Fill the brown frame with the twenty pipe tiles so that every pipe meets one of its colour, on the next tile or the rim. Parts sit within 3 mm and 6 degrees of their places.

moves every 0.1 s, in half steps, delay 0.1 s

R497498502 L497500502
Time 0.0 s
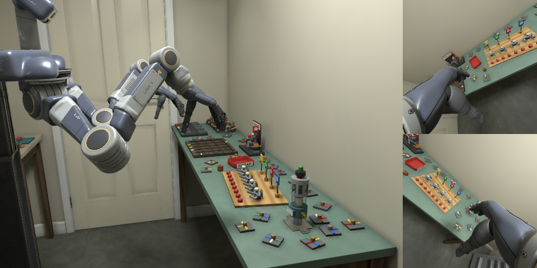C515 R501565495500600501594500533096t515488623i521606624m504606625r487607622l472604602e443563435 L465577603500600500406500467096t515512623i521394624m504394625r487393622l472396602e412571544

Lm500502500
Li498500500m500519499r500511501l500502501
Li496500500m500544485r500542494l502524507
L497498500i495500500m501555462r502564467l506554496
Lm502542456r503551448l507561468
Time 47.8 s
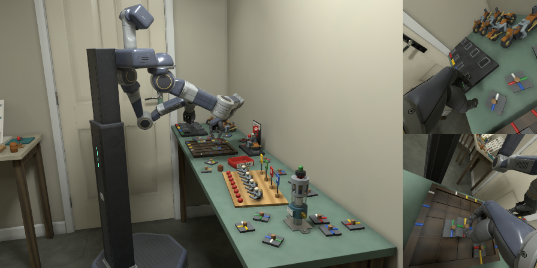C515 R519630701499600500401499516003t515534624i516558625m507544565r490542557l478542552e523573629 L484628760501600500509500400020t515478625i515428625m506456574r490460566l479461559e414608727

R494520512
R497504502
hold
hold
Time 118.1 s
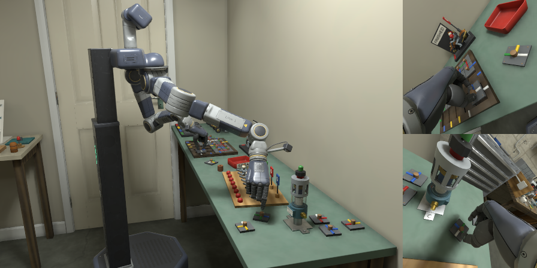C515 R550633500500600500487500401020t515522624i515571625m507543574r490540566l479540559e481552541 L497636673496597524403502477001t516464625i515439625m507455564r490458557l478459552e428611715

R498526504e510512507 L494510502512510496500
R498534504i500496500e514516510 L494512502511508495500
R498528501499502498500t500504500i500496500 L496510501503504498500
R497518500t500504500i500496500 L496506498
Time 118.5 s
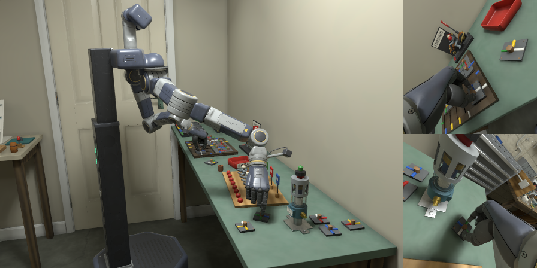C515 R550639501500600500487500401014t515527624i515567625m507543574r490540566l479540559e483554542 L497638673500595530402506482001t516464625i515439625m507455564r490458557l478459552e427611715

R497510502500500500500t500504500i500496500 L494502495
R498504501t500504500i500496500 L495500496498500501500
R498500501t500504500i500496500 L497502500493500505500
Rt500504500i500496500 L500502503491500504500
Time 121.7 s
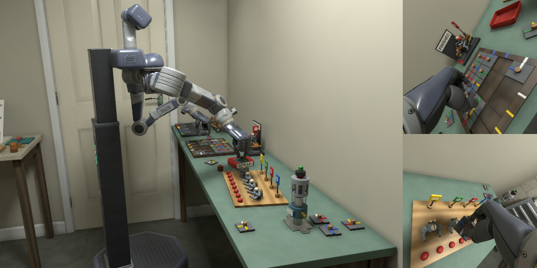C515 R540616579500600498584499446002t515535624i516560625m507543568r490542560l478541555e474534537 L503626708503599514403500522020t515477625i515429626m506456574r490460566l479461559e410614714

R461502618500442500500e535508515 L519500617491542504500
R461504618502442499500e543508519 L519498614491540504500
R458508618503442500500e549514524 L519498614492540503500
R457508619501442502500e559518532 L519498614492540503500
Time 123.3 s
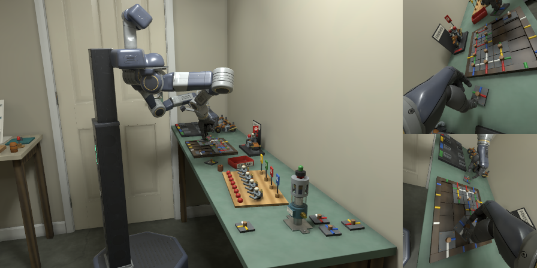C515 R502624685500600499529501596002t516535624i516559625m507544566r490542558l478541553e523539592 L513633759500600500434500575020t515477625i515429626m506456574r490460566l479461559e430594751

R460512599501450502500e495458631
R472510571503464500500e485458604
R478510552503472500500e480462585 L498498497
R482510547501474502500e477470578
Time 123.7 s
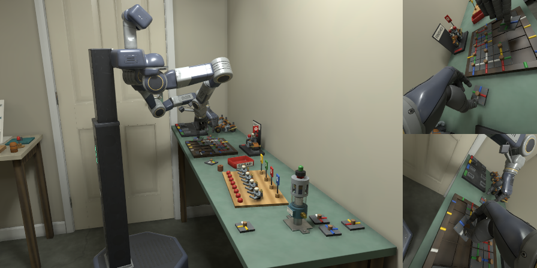C515 R494627705501600499494501600002t516535624i516559625m507544565r490543558l478541553e523530620 L513633760500600500434500575020t515477625i515429626m506456574r490460566l479461559e430594751

R483510549500474500500i501494498e483500559
R479516554502472499500t500505499i501495499e498560528
R473524556503468500500m500500501r500499501l501500501
R477526551501468502500t500504499i500496499m500500502r500499502
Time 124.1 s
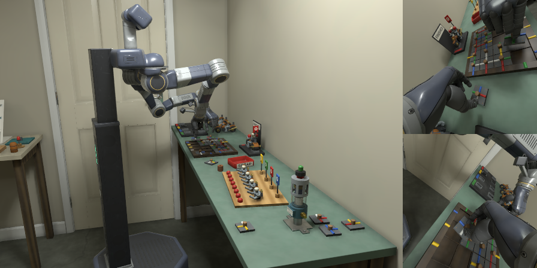C515 R489630718500600499474501596002t516535624i516559626m507544565r490543558l478541553e519532633 L513633760500600500434500575020t515477625i515429626m506456574r490460566l479461559e430594750

R480526541500472500500t500505498i500495498
R483522532502478499500t501506498i501494498
R490510514t501507498i501493498
Ri501494499m500500499r500500499
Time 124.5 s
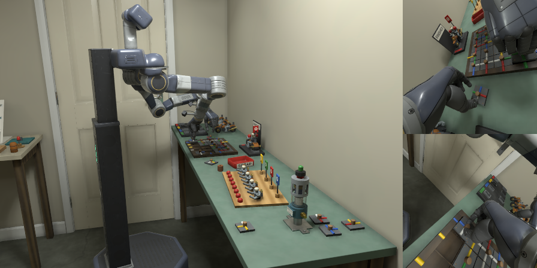C515 R486636727500600500456500590002t515535624i516559625m507544567r490542559l479541554e518551636 L513633760500600500434500575020t515477625i515429626m506456574r490460566l479461559e430594751

Rt500505499i500496499
R499500496500500500500m499500500r499500500
R499500498i501495498l500500501
Rm500500502r500500501
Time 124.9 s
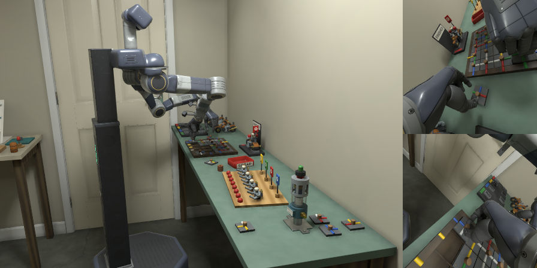C515 R486636726500600500456500590003t516535624i516559626m506544566r490542559l479541554e517552636 L513633759500600500434500575020t515477625i515429626m506456574r490460566l479461559e430594751

hold
hold
R497498495 L499498496
hold
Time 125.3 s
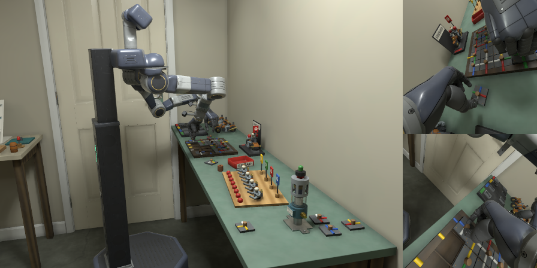C515 R486636726500600500456500590003t515534624i516559625m507544568r490542560l478541555e517552636 L513633760500600500434500575020t515477625i515429626m506456574r490460566l479461559e430594751

R499498496 L499498496
R499498496
hold
Lt500496500i500503500
R500504497497498495500 L498512497t500493500i500506500
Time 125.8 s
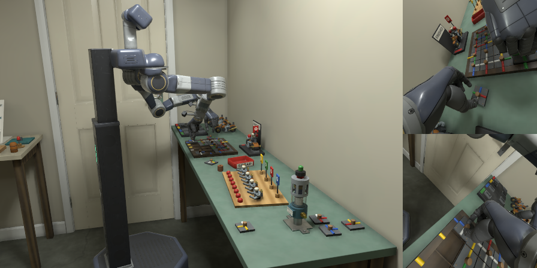C515 R486636726500600500456500590003t515534624i516559625m507544568r490542560l478541555e518551636 L513633759500600500434500575020t515477625i515429626m506456574r490460566l479461559e430594750

R502508499491496491500 L499528498
R500508500494496495500 L499532498t500494500i500506500
R499508498 L499528498t499495500i500506500
R496504498 L498518497t499494500i500506500
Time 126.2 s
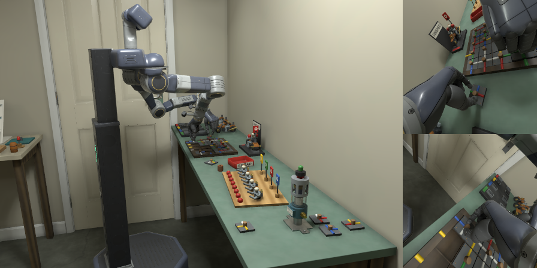C515 R486638726504600496454505589003t515534624i516559625m507544568r490542560l478541555e516551639 L513638759500600500434500575010t515470625i515434626m506456574r490460566l479461559e430595749

R493500500 L499508496t500494500i501506500
R494502499501500502500 Lt500494500i501506500
R499502498505500507500 L499500498t500497499i500503499
R502502496506500508500e503524483 Lt501493497i501507497m500500498r500500499l500500499
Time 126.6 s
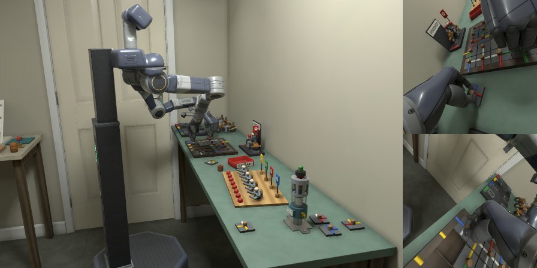C515 R485638726503600496454505589003t515534624i516559625m507544568r490542560l478541555e516552639 L513641759500600500434500575002t515466625i516440626m506456574r490460566l479461559e430596749

R504502495505500507500e502518486 Lt501491497i501508497m500500497r500500497l501500497
R504500495e502512489 L499492498t501490497i501509497
R502500496e501506494 L499482498i501508498m500500497r500500497
Re499506498 L499470498m500500497r500500497l500500498
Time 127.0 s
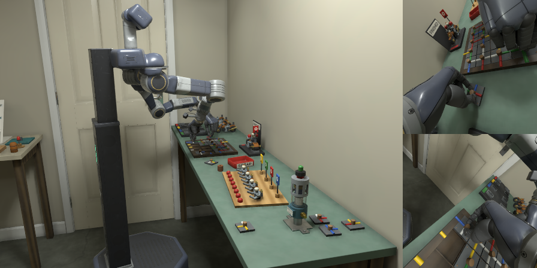C515 R486639726499600499454500589002t515534624i516559625m507544568r490542560l478541555e517555636 L513641759500600500434500575001t515465625i516441626m506456572r490460563l479461557e430596749

L498462497
L498470497m500500497r500500497l500499498
hold
L500496497m500500497r500499498l500499498
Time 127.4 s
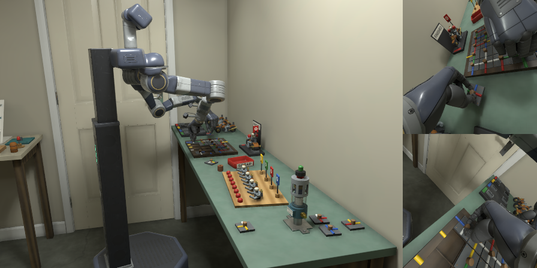C515 R486639726499600499454500589002t515535624i516559625m507544568r490542560l478541555e517556636 L513634759500600500434500575001t515465625i516441626m506456569r490460560l479461555e430595750

Rt501506499
Rt501507498i500494499m500500499 Lm500500497l500499499
Rr500500499l500500499 L499498498r499499499l500499499
Rt501508498i501492498m500500498
Rm500500498r500501498l500500498e497528490
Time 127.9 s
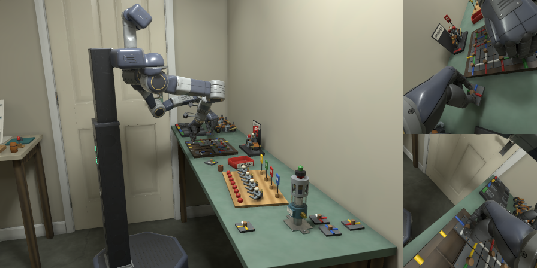C515 R486639726499600499454500589002t516535624i516560626m507544567r490542560l478541554e517555636 L513634759500600500434500575002t515465625i516441626m506456565r490459558l478459553e430594750

Re495548479
Rm500500498e492552479
Re488554479
Rt501506498i501494498e485554482
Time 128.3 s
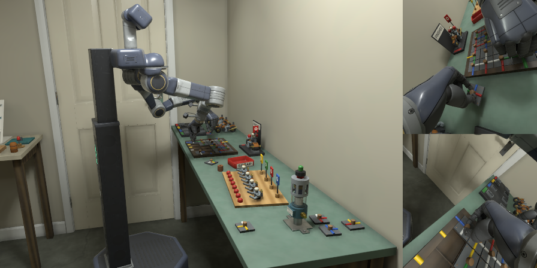C515 R486639726499600499454500589002t516535624i516559626m507544565r490542558l478541553e516563632 L513634759500600500434500575001t515465625i516441626m506456564r490459558l478459552e430595750

Rt500503499i500497499m500500501
R499498498t500499500i500501500
Rt500498500i500502500
Rt500497500i500503500
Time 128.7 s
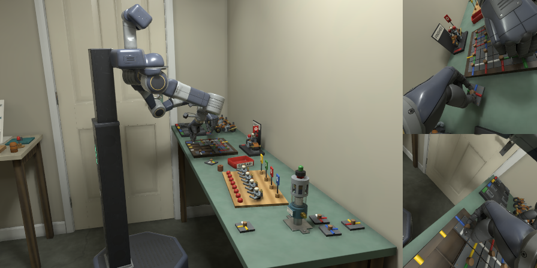C515 R486639726499600499454500589003t516534624i516560626m507544565r490542558l478541553e514570630 L513634759500600500434500575001t515465625i516441626m506456564r490459558l478459552e430595750

R499496498t500496500i499504500
R498492497t500490500i499509500m500500502r500499503l500500502
R498484497t500491500i500509500m499501504r500498504l500500503
R499476496i500506500m499499506r500500504l500499503
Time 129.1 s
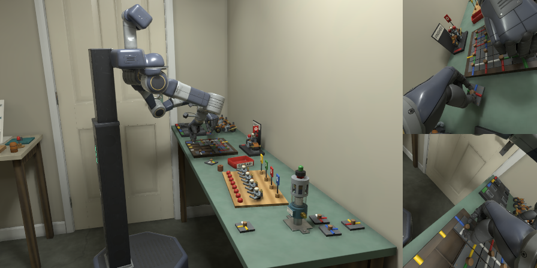C515 R486638726499600499454500589011t515529625i515565626m507544566r490542558l478541553e514569630 L513634759500600500434500575001t515465625i516441626m506456564r490459558l478459552e430595750

R499468496r499501503l500500502
R501462494501502502500m500499504r500500502l500500502
R503448490500506500500r500500502
R504430488500508500500m500500502l501500502
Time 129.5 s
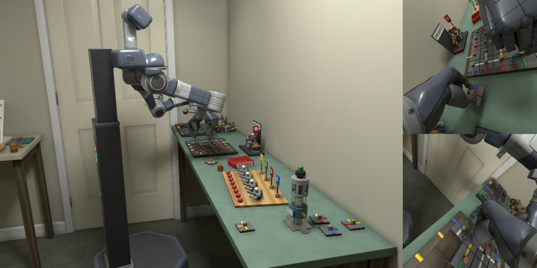C515 R486632726498600500454500589019t515523624i515571626m506543572r490542563l478540556e516567629 L513634759500600500434500575001t515465625i516441626m506456564r490459558l478459552e430595750

R507408483500512500500r500500502
R510394473500518500500r500499501e525438470
R521410451500534500500r500499501l500499501e527436444 L497488482501498502500
R535442424500552500500r500499501e523446418 L496476463500496500500
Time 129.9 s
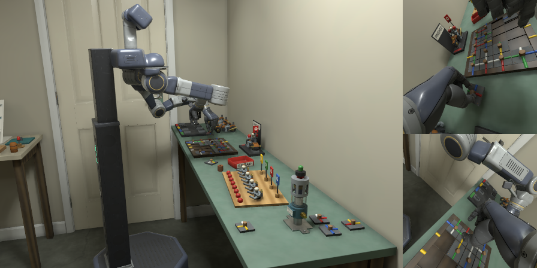C515 R488612722499600500463500593020t515523624i515571626m506543574r490541565l479540558e521556624 L513634759500600500434500575001t515465625i516441626m506456564r490459558l478459552e430595750

R543472406500566500500e514466402 L494476440500494500500
R548490398500572500500l501500501 L493484421500492500500
R549498397500574500500 L491492401500490500500
R549502397498574501500 L490496385500486500500
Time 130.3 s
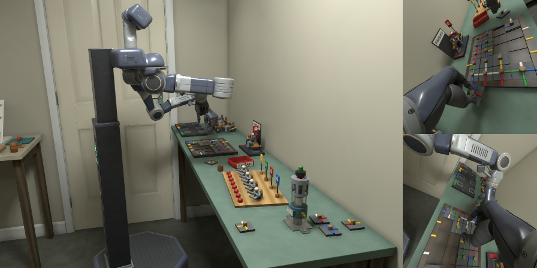C515 R498604703499600501509499600020t515523624i515571626m506543574r490540566l478539559e524548603 L512630747500600500431500572001t515465625i516441626m506456564r490459558l478459552e427599745

R548500398498576501500e483512424 L490498375499486498500
R549500399497576500500e483506434 L490500375499486498500
R550502398497574500500e479508439 L489500373497486500500
R550502398497574500500e477512443 L488500376497486500500
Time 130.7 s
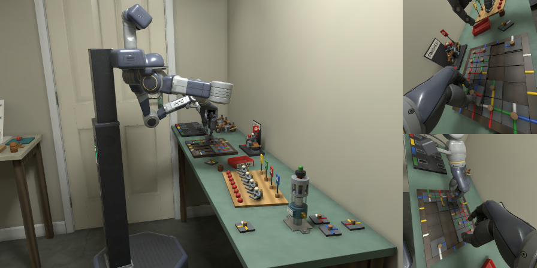C515 R509604680500600501562499579020t515523624i515571626m506543574r490540566l479539560e520550584 L510630721501600500424501564001t515465625i516441626m506456564r490459558l478459552e421608733

R550500398497576500500e477512450 L489504390499486498500
R549502399497576500500e478512455 L491510408499488498500
R541502410498566501500e479500463 L493522431499492498500
R535502424498556501500e485490472 L494532453500496500500
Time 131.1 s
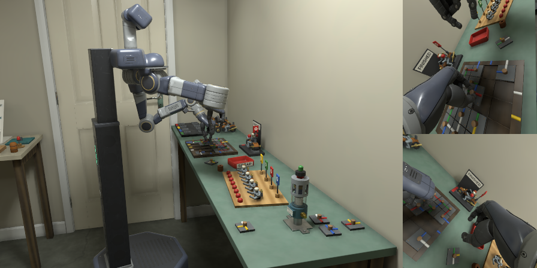C515 R520604658500600501594499533020t515523624i515571626m506543574r490540566l479539560e514553572 L508631696501600499417502556001t515465625i516441626m506456564r490459558l478459552e418612722

R527500444497542500500e491492484 L494524475500498500500
R518500460497530500500e493498490 L497508492
R509500479498518501500
R503500493
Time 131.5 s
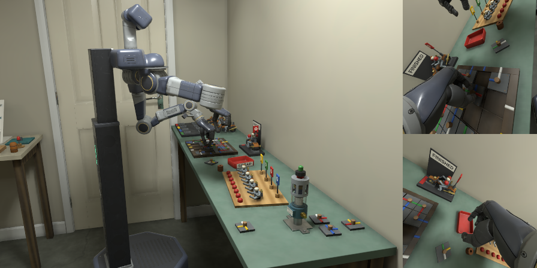C515 R526604644500600501600500500020t515523624i515571626m506543574r490540566l479539560e511552566 L507636689502600499416502554001t515465625i516441626m506456564r490459558l478459552e415613719

hold
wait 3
L498500501
R497500502 L497500502t501492498i502509497r500499499
L497500502500498500500
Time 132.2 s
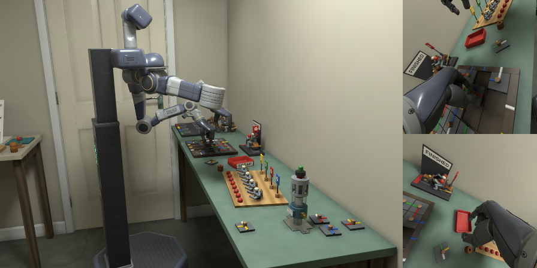C515 R527604643500600500600500497020t515523624i515571626m506543574r490540566l479539560e511552566 L507636690502600499416502554001t515465625i516441626m506456564r490459558l478459552e415613719

hold
hold
L498506501495498503500
L498512501490494507500
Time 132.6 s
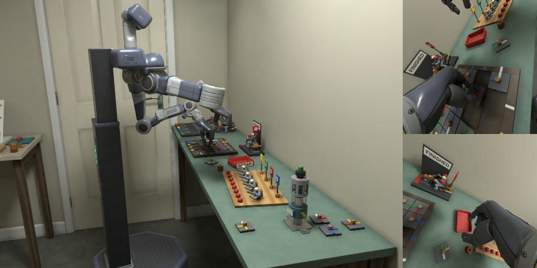C515 R527605643500600500600500497020t515523624i515571626m506543574r490540566l479539560e511552566 L507636690501600499416502554002t515465625i516441626m506456564r490458557l478459552e415613718

L498510501492496506500
L498508501
R498498501 L498504504
L499502506502500499500
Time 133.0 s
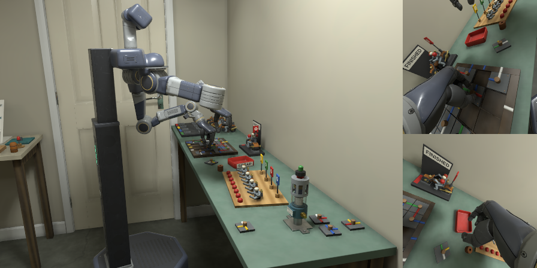C515 R527605643500600500600500497020t515523624i515571626m506543574r490540566l479539560e511552566 L507638690498600494414501552002t515465625i516441626m506456564r490458557l478459552e415613718

L500502503505500497500
L498504501508500494500
L496502498508500494500
L496502498505500497500
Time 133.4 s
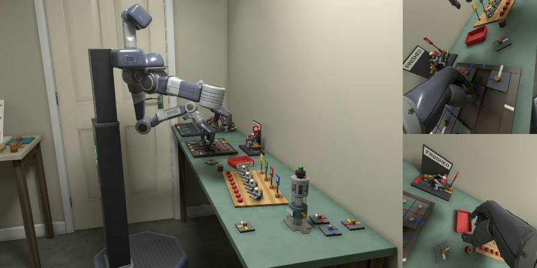C515 R527604643500600500600500497020t515523624i515571626m506543574r490540566l479539560e511552566 L507639690500600497414501552002t516465625i517441626m506456564r490458557l478459552e414613717

L496502498503500498500
hold
hold
R503502483498502501500 L497500500t501493498i500506498
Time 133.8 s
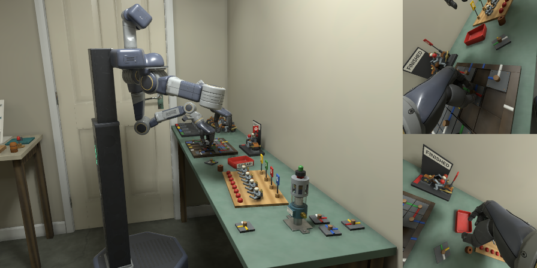C515 R527605644500600500600500497020t515523624i515571626m506543574r490540566l479539560e511552566 L507639690502600500414502552002t515465625i517441626m506456564r490458557l478459552e413613716

R508504463497506502500 L497498500t500498499i500502499
R516506442498508504500 Lt500501500i500499500
R522508423497510507500e448488437 Lt500502500i500498500
R528512402496514508500e432480425 L497496500t500503500i500497500
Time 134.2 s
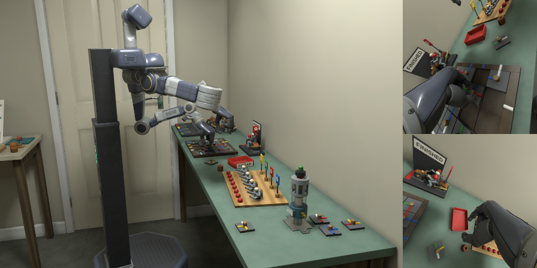C515 R529606636498600499600502493020t515523624i515571626m506543574r490540566l479539560e506552560 L507639690502600500414501552003t515466625i516440626m506456564r490458557l478459552e413613716

R534514388497516510500e421482431 L498492501t500505500i500496500
R534514383497518510500e419484437 L498484501t500511500i499490500m500501504r500501504l500501502
R535514380495518511500e425484450 L498474501i499492500m500500504l501503503
R535514380495518511500e435488463 L497466502m500500504l501502505
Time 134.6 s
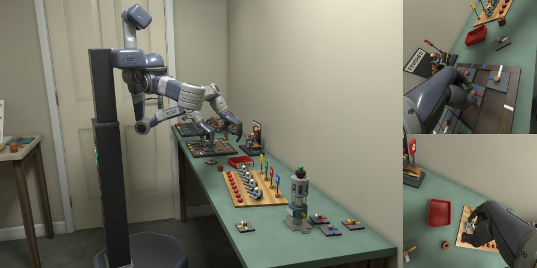C515 R536609612490599497598509481020t515523624i515571626m506543574r490540566l479539560e489548544 L507637690502600500414502552011t515471625i516435626m506456565r490458558l478459552e414614717

R534514383497516510500e443488472 L498460504m500500502r500500502
R534514383497516510500e452490477 L497442507m500500502r500500502l500500503
R532514379497516510500e466490487 L499422508498498501500m500500502r500500502l500500503
R529512379499516508500e470494489 L497402510m500500502r500500502l500500502
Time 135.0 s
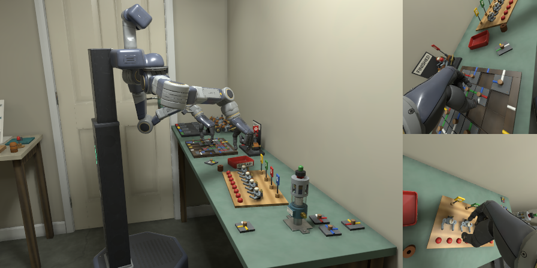C515 R544612585481598497593517469020t515523624i515571626m506543574r490540566l479539560e476545537 L507628690502600500414502552020t515478625i515429626m506456569r490459562l479461557e418612721

R527510378497516507500e474502491 L496386512t500499500m500500502r500500502
R521510377499514506500e478502493 L496380515500498500500m500500502
R512512379500512503500e475502493 L496380518m500500502r500500501
R503512380500512500500e477508495 L493380522m500500502r500501501
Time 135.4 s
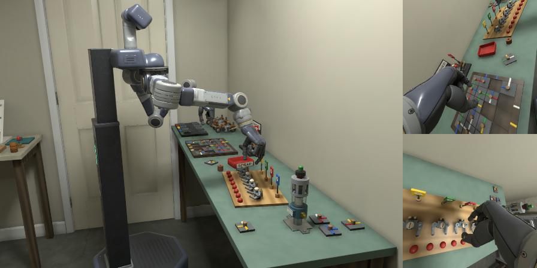C515 R550616558474597499588523458020t515523624i515571626m506543574r490540566l479539560e470545535 L507604693502600500414502550020t515477625i515429626m506456571r490459565l478461559e433605732

R497512382500510497500e471512494 L491386533500498500500m500500502e570428551
R491514386500506493500e468516493 L489422567501494502500r500501501e522436573
R484518391500504490500e465522495 L483464600500490503500e468454584
R476522390499504488500e462526498 L481488619498488501500e438470576
